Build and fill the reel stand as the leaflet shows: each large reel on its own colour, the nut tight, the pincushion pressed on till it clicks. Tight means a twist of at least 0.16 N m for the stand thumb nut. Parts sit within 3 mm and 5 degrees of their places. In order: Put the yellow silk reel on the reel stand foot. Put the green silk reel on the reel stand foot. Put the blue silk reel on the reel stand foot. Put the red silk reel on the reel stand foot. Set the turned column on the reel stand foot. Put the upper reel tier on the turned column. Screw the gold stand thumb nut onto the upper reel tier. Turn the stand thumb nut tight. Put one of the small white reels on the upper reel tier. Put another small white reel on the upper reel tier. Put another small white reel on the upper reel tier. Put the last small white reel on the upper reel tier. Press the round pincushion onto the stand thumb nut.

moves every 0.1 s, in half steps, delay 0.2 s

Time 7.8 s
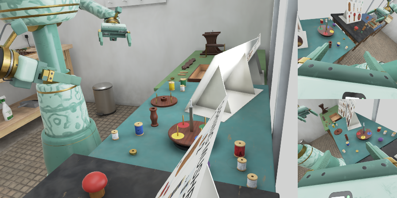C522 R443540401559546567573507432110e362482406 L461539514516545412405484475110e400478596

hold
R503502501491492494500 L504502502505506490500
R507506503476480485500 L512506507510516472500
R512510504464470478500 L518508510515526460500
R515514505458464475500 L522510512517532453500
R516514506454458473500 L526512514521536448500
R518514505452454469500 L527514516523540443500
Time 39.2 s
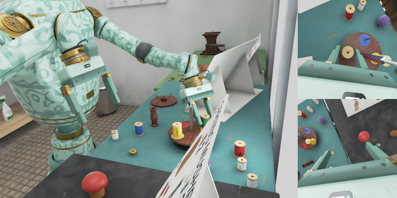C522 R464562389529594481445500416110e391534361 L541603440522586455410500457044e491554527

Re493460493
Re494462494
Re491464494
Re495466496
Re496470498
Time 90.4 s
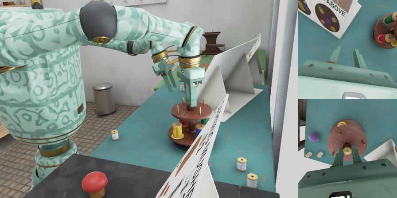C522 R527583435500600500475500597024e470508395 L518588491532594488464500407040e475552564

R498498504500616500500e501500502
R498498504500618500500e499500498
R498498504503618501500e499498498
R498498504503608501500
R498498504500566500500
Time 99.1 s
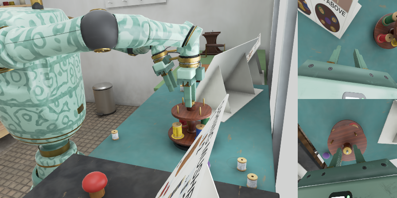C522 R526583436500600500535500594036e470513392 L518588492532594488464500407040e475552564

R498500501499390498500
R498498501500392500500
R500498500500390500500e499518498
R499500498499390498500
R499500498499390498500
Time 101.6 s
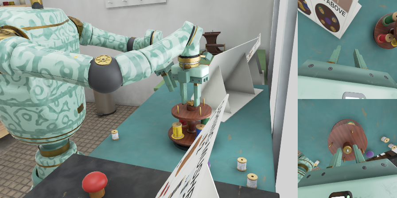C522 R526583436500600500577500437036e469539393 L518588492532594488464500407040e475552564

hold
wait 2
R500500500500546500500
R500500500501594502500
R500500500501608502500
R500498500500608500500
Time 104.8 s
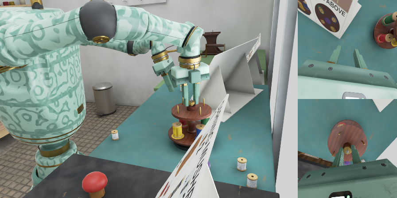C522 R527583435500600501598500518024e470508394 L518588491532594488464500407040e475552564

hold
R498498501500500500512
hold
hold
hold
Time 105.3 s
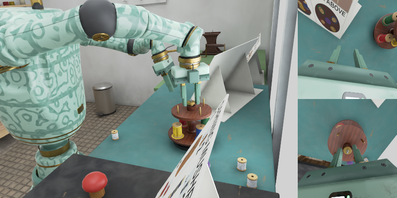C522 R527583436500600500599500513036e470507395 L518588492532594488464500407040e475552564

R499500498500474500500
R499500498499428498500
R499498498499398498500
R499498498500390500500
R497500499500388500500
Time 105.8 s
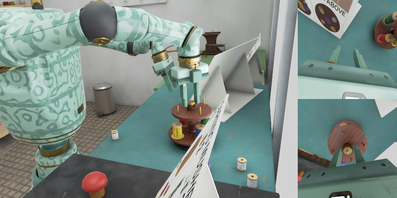C522 R527583436500600500593500538036e470509394 L518588492532594488464500407040e475552564

R500500500499388498500
R500500500499390498500e500520496
R499500498500388500500
R497498499500386500500
R500500500499386498500
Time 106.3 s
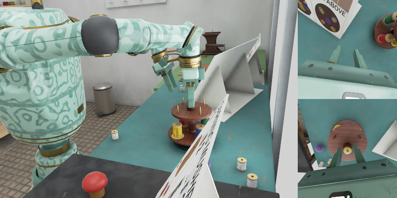C522 R527583435500600500502500600036e470516391 L518588492532594488464500407040e475552564

R500500500499388498500
R497500499500390500500
R497498499499388498500
R500498500499388498500
R500500500500388500500
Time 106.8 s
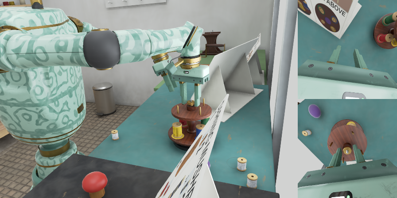C522 R526583435500600500419500559036e470523390 L518588492532594488464500407040e475552564

R498500501500390500500e497516499
R499500498501388497500
R499500498501386497500
R499498498499386498500
R498498501499386498500
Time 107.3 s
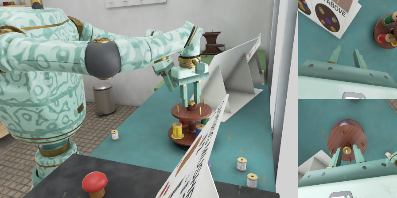C522 R526583435500600500414500449036e470529390 L518588492532594488464500407040e475552564

R498500501500388500500
R498500501500390500500
R500500500499388498500
R500498500499388498500
R498500501500388500500
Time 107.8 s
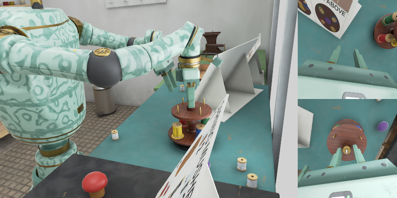C522 R527583435500600500504500400036e469535391 L518588492532594488464500407040e475552564

R498500501502388499500
R499500498502412499500
R499498498499458498500
hold
hold
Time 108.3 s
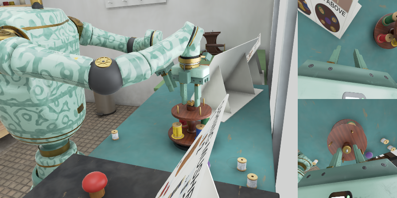C522 R527583435500600500582500442036e469540393 L518588492532594488464500407040e475552564

hold
R498498501500502500484
hold
hold
R500500500
hold
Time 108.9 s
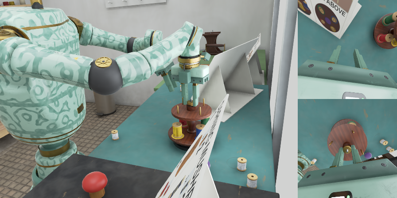C522 R526583435500600500582500443024e469540393 L518588492532594488464500407040e475552564

hold
R500500500500546500500
R500500500501594502500
R500500500501612502500
R502500499500614500500
R502500499500612500500
R502500499500614500500
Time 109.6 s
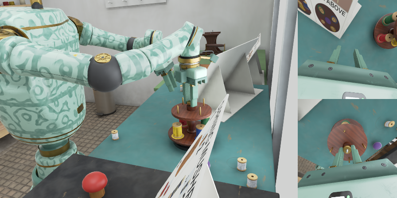C522 R526583436499600500540500408024e469538392 L518588492532594488464500407040e475552564

R501500497500614500500
R502500496498614501500e500472493
R502498496498612501500
R502498496498614501500
R500498496500612500500
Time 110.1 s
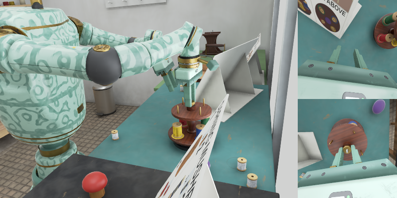C522 R526583436500600501439500420024e470532390 L518588492532594488464500407040e475552564

R500498496500612500500
R500498496498614501500
R500500496498614501500
R497500495499612503500
R497500495501612502500
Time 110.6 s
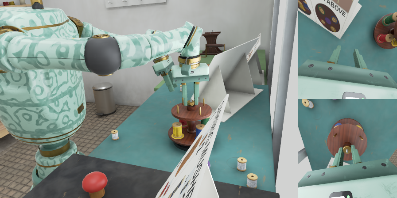C522 R527583436500600500401500515024e470526390 L518588492532594488464500407040e475552564

R495500496499612503500e501470502
R496500498499612503500
R496500498499614503500
R496500498500614500500
R494500499500614500500
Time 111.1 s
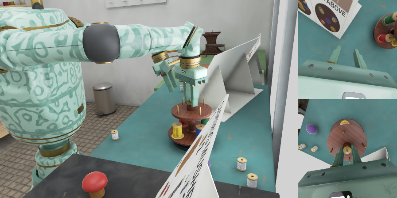C522 R527583436500600500464500593024e470519391 L518588492532594488464500407040e475552564

R496500500501614502500
R496500500502614503500e500470512
R496500500501614502500
R496500500499614503500
R497500502499604503500
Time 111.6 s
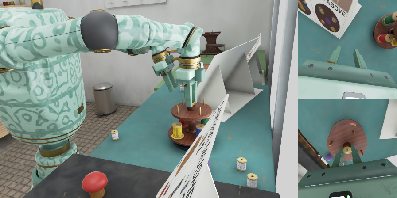C522 R527583435501600500556500583024e470513392 L518588491532594488464500407040e475552564

R497498502500564500500
R497498502500524500500
hold
hold
R497498502500498500512
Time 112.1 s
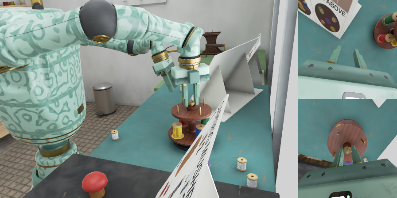C522 R527583435500600500599500515024e470508394 L518588491532594488464500407040e475552564

hold
hold
hold
R500500500500492500500
R500500500500456500500
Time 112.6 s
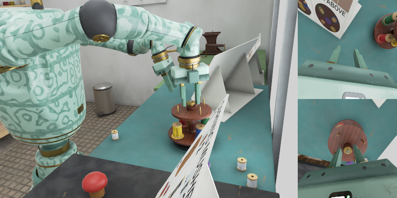C522 R526583436500600500599500515036e470508395 L518588492532594488464500407040e475552564

R498500501500416500500
R499498498500398500500
R499500498500394500500
R500500500500394500500e498518494
R500498500499394498500
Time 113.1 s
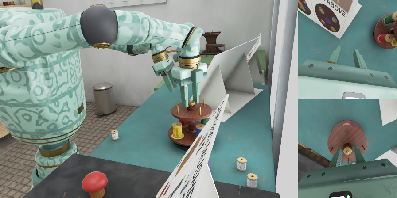C522 R526583436500600500578500563036e470512393 L518588492532594488464500407040e475552564

R498498501501394497500
R497500499500396500500
R499500498500396500500
R500500500500394500500
R500500500499394498500
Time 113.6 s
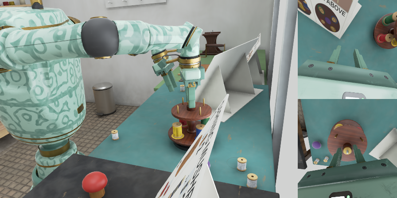C522 R526583435500600500489500599036e470518391 L518588491532594488464500407040e475552564

R498500501499396498500
R497498499499396498500
R499498498500402500500
R499500498500440500500
R498500501500478500500
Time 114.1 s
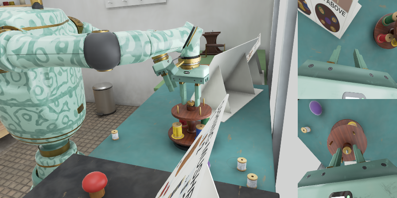C522 R526583436500600500410500544036e470525390 L518588492532594488464500407040e475552564

hold
hold
R500498500499502498481
hold
hold
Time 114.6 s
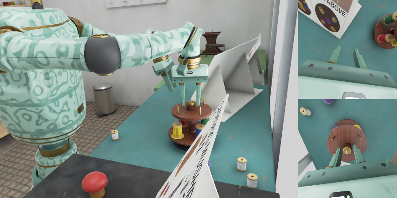C522 R526583436499600500402499518036e470526390 L518588492532594488464500407040e475552564

R497500499
hold
R497500499500500500492
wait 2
R497500499501546502500e500484500
R497500499501594502500
R497500499500612500500
R498500501500612500500
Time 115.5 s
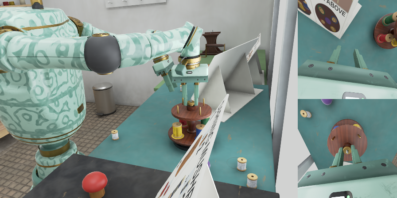C522 R527583436500600500403500522023e470525390 L518588492532594488464500407040e475552564

R498500501501612502500
R498500501501610502500
R498500501501612502500
R498500501501610502500e500472507
R498500501501612502500
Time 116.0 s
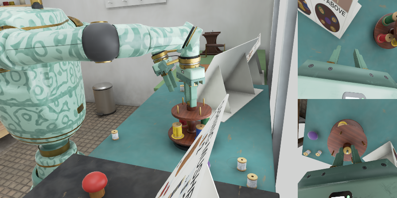C522 R527583436500600500480500598023e470519391 L518588492532594488464500407040e475552564

R498500501501610502500
R498500501500610500500
R498500501500610500500
R498500501501612502500
R498500501501602502500e500474514
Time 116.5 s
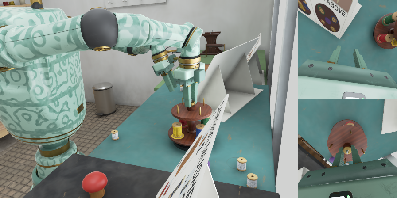C522 R527583435500600500568500573023e470512393 L518588492532594488464500407040e475552564

R498500501500564500500
hold
hold
hold
R498500501500500500513
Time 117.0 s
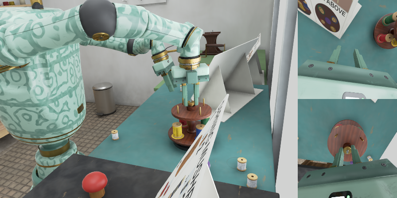C522 R527583435500600500600500500023e470507395 L518588492532594488464500407040e475552564

hold
hold
hold
R499498498500474500500
R499498498500428500500
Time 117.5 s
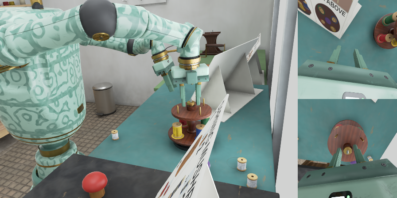C522 R527584436500600500600500500036e470507395 L518588492532594488464500407040e475552564

R499498498500396500500
R499498498499388498500
R500500500499386498500
R498500501500386500500e500522493
R499500498500386500500
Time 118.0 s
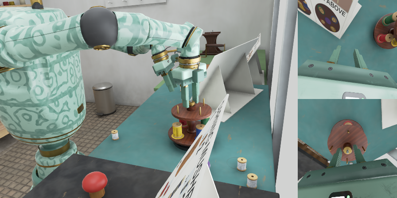C522 R526583435500600500570500571036e470512392 L518588492532594488464500407040e475552564

R499500498499386498500
R500498500499386498500
R498498501500386500500
R498500501500386500500
R499500498500386500500
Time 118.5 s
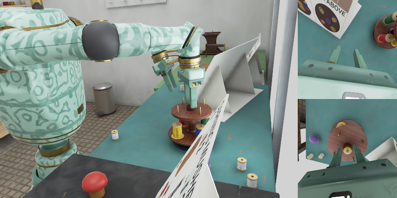C522 R527583435500600500470500595036e470519390 L518588492532594488464500407040e475552564

R499500498499386498500e499518498
R500500500501384497500
R498500501500414500500
R499500498500460500500
hold
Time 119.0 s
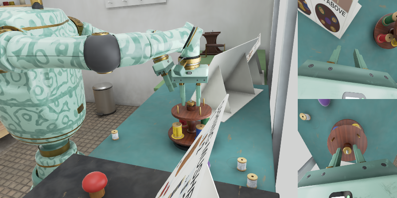C522 R527583435500600500402500520036e470525390 L518588492532594488464500407040e475552564

R498498501
R498498501
hold
R500498500500500500480
hold
